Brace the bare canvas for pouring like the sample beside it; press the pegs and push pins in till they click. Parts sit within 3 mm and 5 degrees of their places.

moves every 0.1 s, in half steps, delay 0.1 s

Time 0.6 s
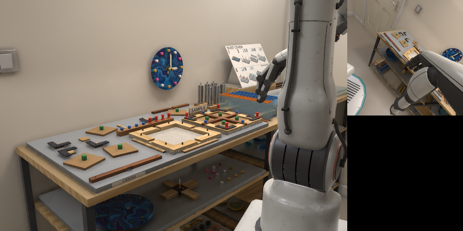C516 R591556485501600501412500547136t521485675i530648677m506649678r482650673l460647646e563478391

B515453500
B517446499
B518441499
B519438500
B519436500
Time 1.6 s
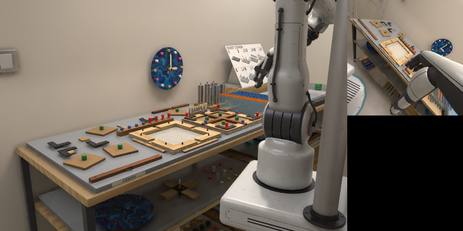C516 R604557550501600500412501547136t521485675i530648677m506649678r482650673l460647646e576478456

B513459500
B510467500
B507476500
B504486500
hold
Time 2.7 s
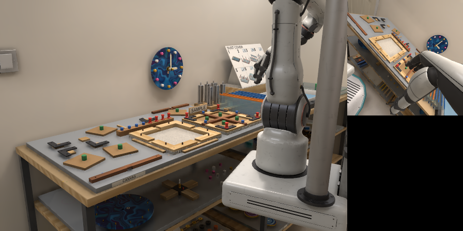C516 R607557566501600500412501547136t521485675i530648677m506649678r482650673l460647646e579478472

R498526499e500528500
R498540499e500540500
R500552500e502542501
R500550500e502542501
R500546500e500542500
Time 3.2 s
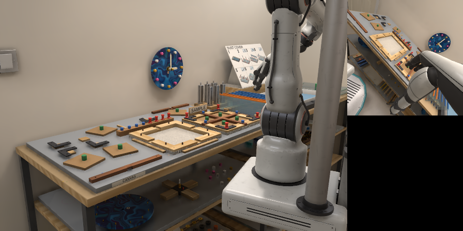C516 R607567566501600500412501547136t521484675i530648677m506649678r482650673l460647646e579487473

R498538499e500542500
R498538499e500542500
R499538502e500542500
R500540500e500542500
R498534499e498542499
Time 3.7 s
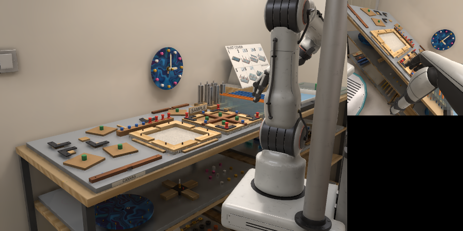C516 R607578566501600500412501547136t521484675i530648677m506649678r482650673l460647646e579499473

R498522499e499534497
hold
hold
hold
hold
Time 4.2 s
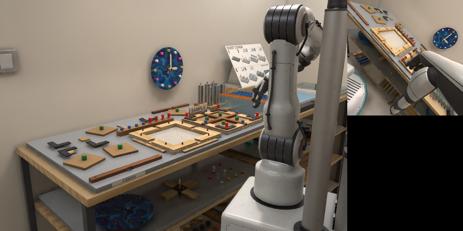C516 R607582566501600500412501547136t521484675i530648677m506649678r482650673l460647646e579503472

hold
Rm500499500
Ri498500500m500483501r500491501l500499501
Ri495500500m500438481r500454496l502475509
Ri493500499m502419447r502414462l507431500
Ri494500499m503436436r503423433l510412463
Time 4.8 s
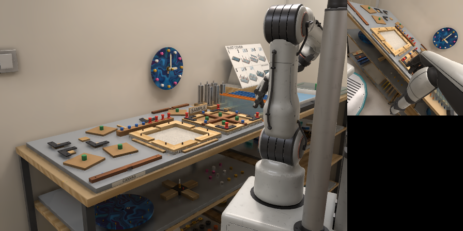C516 R607582566501600500412501547112t521484675i525648677m506588659r483600666l462617655e579503472

Rm503474452r503458429l507438436
Rm501494480r502491458l503478441
Rm501498491l500499471
Rm500500494r500500497l501500495
Rr500500498l501500497
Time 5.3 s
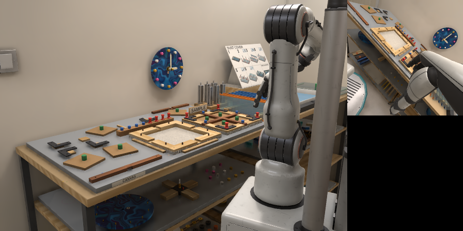C516 R607582566501600500412501547099t521484675i522648676m509561608r486557596l469555587e579503472

hold
hold
R486496513500504500500t500505501i499488502
R474494529500506500500t500510501i500482502
R454496551500510500500t500512501i500482501
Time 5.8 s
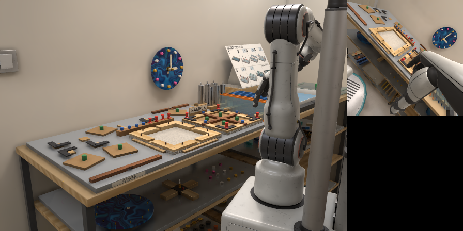C516 R604581569501600500413501549089t522489676i521637678m509562606r486557594l470555585e580503472

R436498568502516501500t500513500i500487500
R421500583503520499500t500513500i500488500
R415504591503522499500t500513500i500486500
R412506597504524502500t500513500i500487497
R410508596505524503500t500512500i500488489
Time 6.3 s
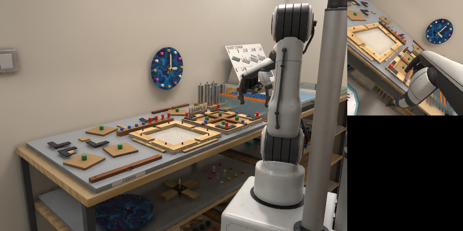C516 R585582592501600497423503564057t522510677i522614677m509562606r486557594l470555585e586502478

R411508594506524501500t500511500i501488481
R411510594506522501500t500510495i502489482
R411510594508522502500t500510488i502490490
R410512596508524502500t501510483i502490497
R411514594505524503500t500505488i501494500
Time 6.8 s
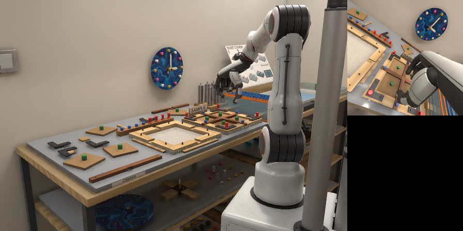C516 R561585618502600498439502579030t522527666i524596657m509562606r486557594l470555585e587503495

R413516595505522503500t501507489i500495500
R413518595506522501500t502510494
R412518592506522501500t502510496
R412520592505522503500t501508499
R414524593505522503500t500502498i501493497m500500498r500500498l500500498
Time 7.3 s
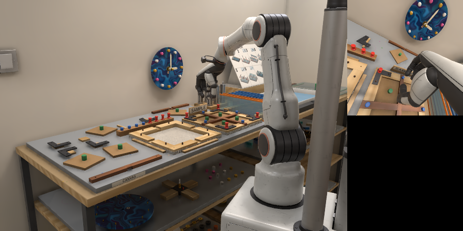C516 R538591644501600498456502590016t524540655i524592657m509562605r486557594l470555585e579509518

R415528591506522501500t500499500i500499500m500501500r499500500l500500499
R415532591504522500500t500500499i500498499m500500501r499500500
R416538590504522500500t500501501i499503501r500500501l500500501
R420544585506522501500t500502500m500500501
R431550573506518501500i500501500
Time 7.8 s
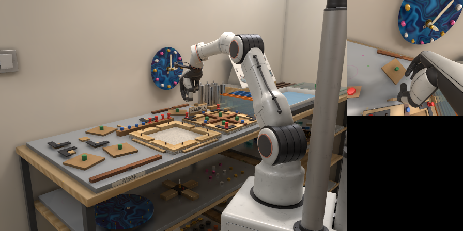C516 R516601668501600499476501597014t524541655i524591656m509562606r486557594l469555585e565528542

R448554559504514502500
R467548537504510502500
R486534518
R495516506
hold
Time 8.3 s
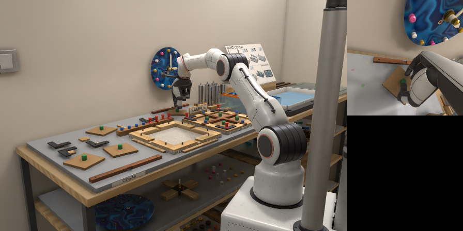C516 R508612678501600500483500598014t524542655i525591656m509562606r486557594l469555585e558540551

R501498498
hold
Rt500503500i500498500
R504508497503502499500t500505500i500495500
R506518496503504499500
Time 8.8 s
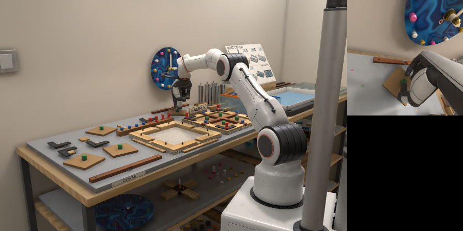C516 R508613678501600501483499599010t524544655i525590656m509562606r486557594l469555585e558540550

R504518497t500503500i500495500
R503510499t500502500i501495500
Rt500502500i501495500
Rt500503500i501495500
Rt500500499i500498499
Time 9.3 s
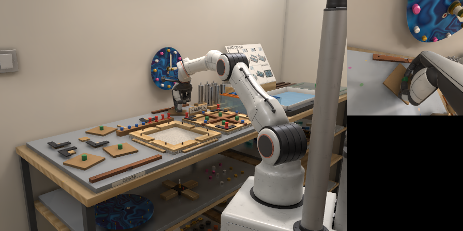C516 R508616678501600501484499599004t524547655i526584657m509562606r486557594l469555585e558540550

Rt501506497i501493496m500500496r500501497l501501497
Rt501512494i502489493m500499495r500500496l501501496
Rt501514494i502487493r500500496
R502486496t501514494i502487494m500500495r500500496l501501496
R500472496t502514495m500500495r500500496
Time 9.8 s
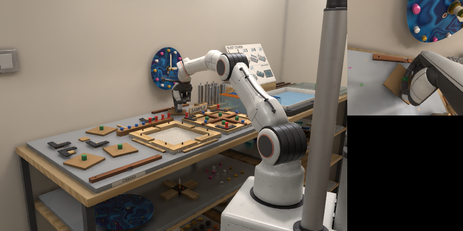C516 R508615678501600501484499599001t524549653i526582656m509561600r486557589l470556580e558540550

R500452491500498500500r500500496l501501497
R500438478500494500500m500500496r500501496l500501497
R501432446500486500500m500500496r500501496l500501497
R498432416500478500500
R497448393500472500500m500501496r499501496l500501497
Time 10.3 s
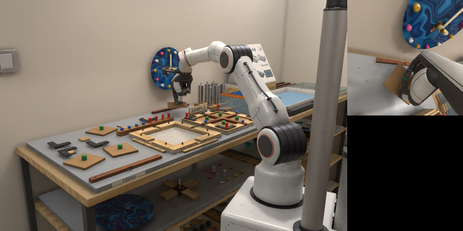C516 R508600668501600502475498597001t524549654i526582656m509561593r486558583l470558575e562528541

R498468377500468500500
R498488368500466500500
R498496364500464500500m500502498r500502498l500501498
R500506365497464501500
R500514365497464501500
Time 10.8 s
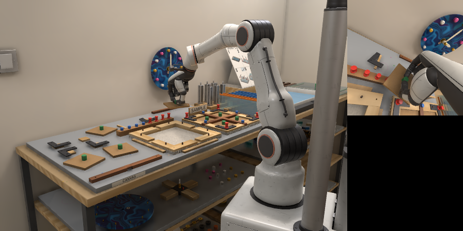C516 R507597633500600505446496584002t524549654i526582656m509564589r486560580l469560572e572509515

R497522366497462501500
R498528368497464501500
R498534377496466500500
R498536394496470500500
R499534423495478502500
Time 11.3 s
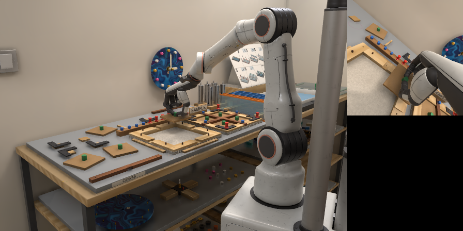C516 R506605600499600506422495563002t524549654i526582656m509564589r486560579l469560572e581503495

R500530453495488502500
R500520478496494500500
hold
hold
hold
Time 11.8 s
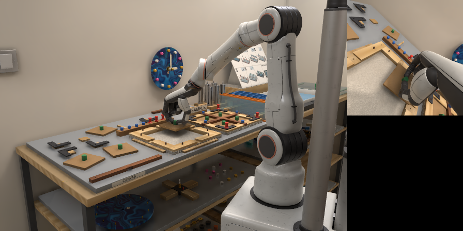C516 R506609594498600504419496558002t524549654i526582656m509564589r486560579l469560572e582503494

hold
hold
R501498498
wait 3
R501504498500504500500
R500510500500508500500
R500514500500508500500
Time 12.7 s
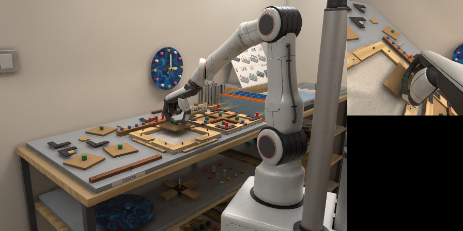C516 R506610593498600503420497560002t524549654i526582656m509564589r486560579l469560572e581503494

R500514504
R501508512
R502502519
R501506512
R501512503
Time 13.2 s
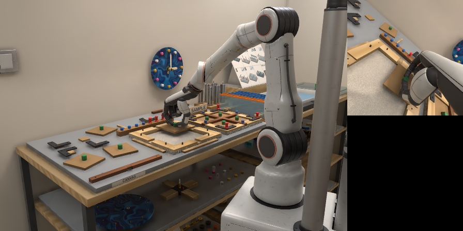C516 R506612596498600503421497562002t524549654i526582656m509564589r486560579l469560572e580503497

R501514498
R502512496
R502508496
R501502498
hold
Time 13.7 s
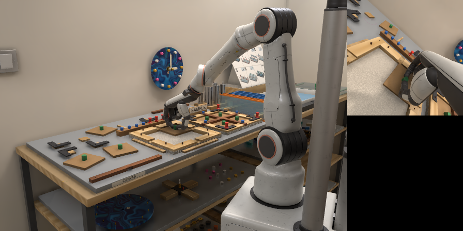C516 R506616596498600503421497562002t524549654i526582656m509564589r486560579l469560572e579504498

hold
Rt501507497i501493497
R500496500t500500499i500499500
Rt500499500i500501500
R501494498t500499500i500502500
R501490498t500498500i500502499
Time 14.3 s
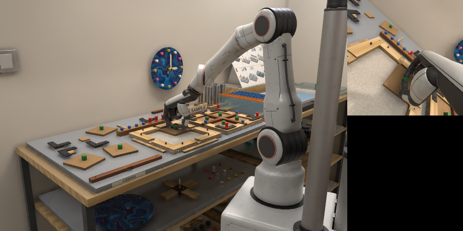C516 R506615596498600503421497562005t524547654i525583657m509564589r486560579l469560572e579503498

R498482499t500497500i499502499
R491464500t500493501i499508499m500498506r500500504l501498504
R476450499t500495500i499507500m500497510r500498505l500499505
R441446501500498500500t501497500m500497511r500498510l501497508
R407456502t501500500m500500509r500498508l500499504
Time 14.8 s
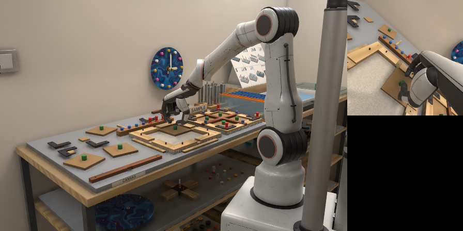C516 R502607596498600503421496562014t524541655i525591656m509561596r486559584l469558576e579503496

R384468503498496499500m500501506r500500505l502496505
R375480503m500501504r500500503l501498504
R371492501500498500500r500500503
R369500500500496500500m500500502l500500502
R370508503i500499500r500499502l500501502
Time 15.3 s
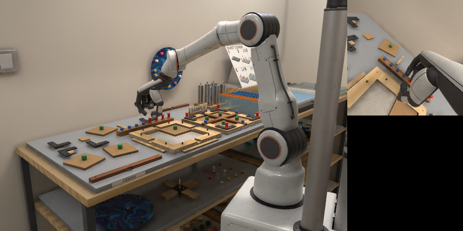C516 R469601597500600502420499560014t525542655i524592656m509562604r486558592l470555583e563509509

R370514503501498503500
R371518501501496503500
R373522502
R388528503501498503500
R407532502501498503500
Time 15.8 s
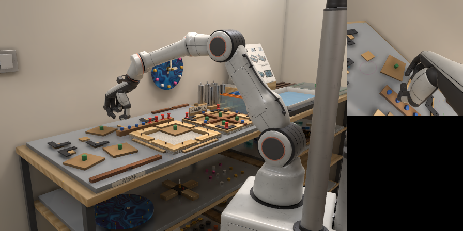C516 R434605599502600501418501557013t525542655i524592656m509562605r486557594l470556585e541524520

R436530501500498504500
R463526501
R486514502
R497504501
hold
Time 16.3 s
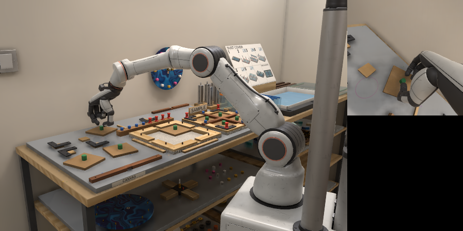C516 R422612599501600501417500556013t525542655i524592656m509562606r486557594l470556585e534532523

hold
hold
hold
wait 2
R504508500t500505500i501495500
R504520500
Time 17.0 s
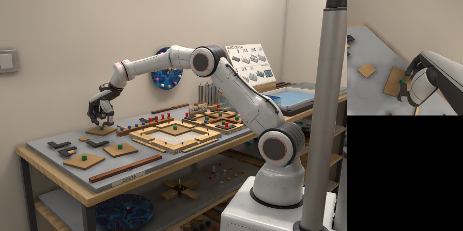C516 R422612599500600501417499556013t525542655i524591656m509562605r486557594l470556585e534532523

R503520499
R501512498t500502500i500495500
R501504498t500502500
Ri500495500
Rt500499500i500500501
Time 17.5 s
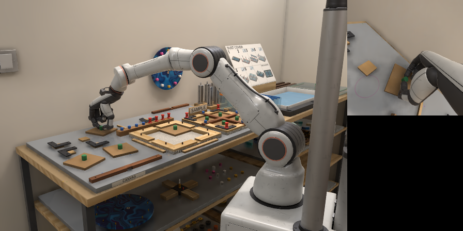C516 R422616599500600501417499556004t525548655i525584657m509562606r486557594l470556585e533532523

Rt500503498i501495498m500500498r500500499l501500499
Rt501509496i502491495m500499495r500500496l501500496
R502496501t502514493i503486492
R502486501m500500495r500500496l501501496
R505474498t501514495i502487494m500500495r500500496l501501496
R519460494500502500500r500500496
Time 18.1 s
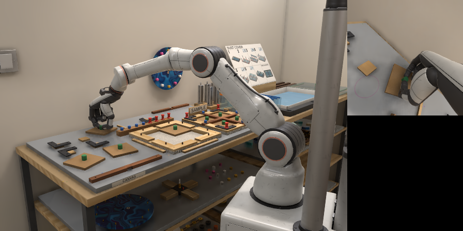C516 R422614599500600501417499556001t525549653i526582655m509561599r486557589l470556580e534531523

R540454491500504500500m500500496r500501496l500501497
R573454486500506500500t502513494m500500496r499501496l500501497
R603462479500508500500
R621470474500510500500m500500496r499501496l500501497
R626480473501512498500
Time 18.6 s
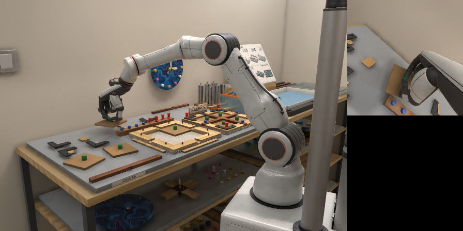C516 R440604595499600502421498561001t524550654i526582656m509561593r486557583l470558575e551515513

R628488474499512497500m500501497l500501497
R631492473499512497500m500502498r500502498l500501498
R631494473499512497500
R629498472499512497500
R629502472499512497500m500501499r499502499
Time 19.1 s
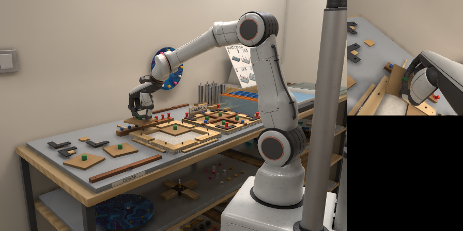C516 R475601588498600503428496570002t524549654i526582656m509563589r486559580l469560572e575504496

R629504472499512497500
R629508472499512497500
R628512474499512497500
R616518476500510496500
R599522479500508496500
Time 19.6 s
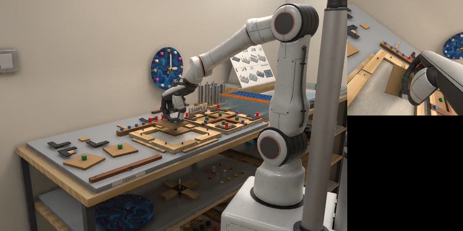C516 R509604580497600504437495577002t524549654i526582656m509564589r485561579l469560572e593503476

R568524485499506497500
R542524492
R519516498
R506504501
R502498501499500497500
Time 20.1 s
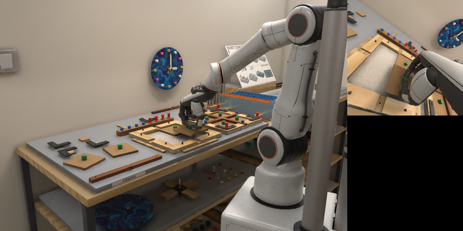C516 R522609577498600504440495580002t524549654i526582656m509564589r485561579l469560572e595503471

hold
hold
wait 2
R500500500
R498502499
hold
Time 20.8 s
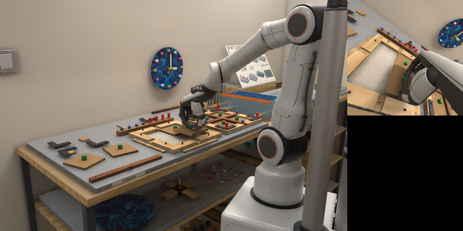C516 R522609577499600504440496580002t524549654i526582656m509564589r485561579l469560572e595503471

R500500500
hold
hold
R500504500500506500500
R500508500499510502500
R503512499
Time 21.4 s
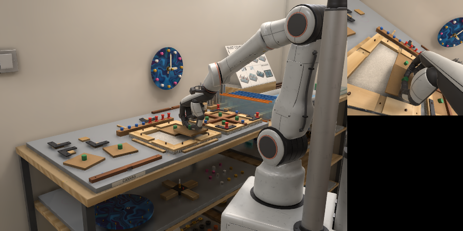C516 R522610577498600504443496582002t524549654i526582656m509564589r485561579l469560572e595503471

R507514499
R515510497
R520504497t503513495i503486493
R513506497
R503512499
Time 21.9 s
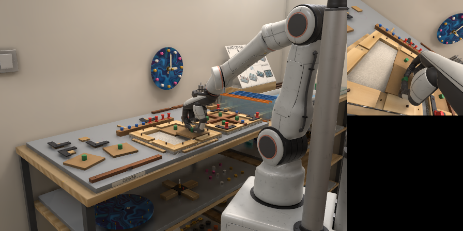C516 R525613577498600504443496582002t525549654i526582656m509564589r485561579l469560572e595503470

R500516500
R498514499
R500508500
R500502500
hold
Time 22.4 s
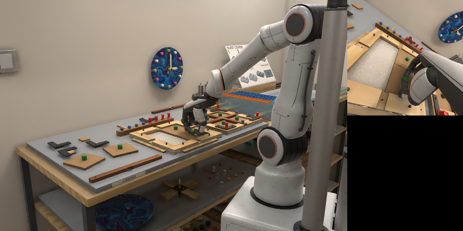C516 R525615577498600503443496582002t525549654i527582656m509564589r485561579l469560572e594503472

hold
Rt501507497i501493496
R500498500t501500500i500499500
Rt500499500i500501500
R500496500t500498500i500501500
R501490498t500498500i500502500
R498482499t500498500i500502500
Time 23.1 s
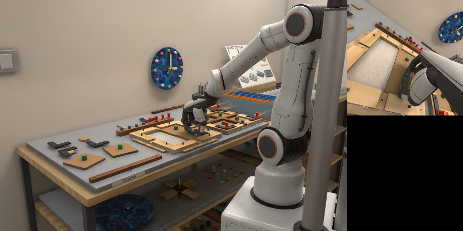C516 R525615577498600503443496582006t525547654i526584657m509564589r485561579l469560572e594503471

R486474493t500493501i499508500m500498506r500498505l501498504
R466472483498498499500t499495500m500497510l500498504
R440472467498496499500i498505500m500497511r500498510l501497508
R419476456498494499500m499500509r500499507l500499505
R401482447500492500500m499501507r500500505l500500505
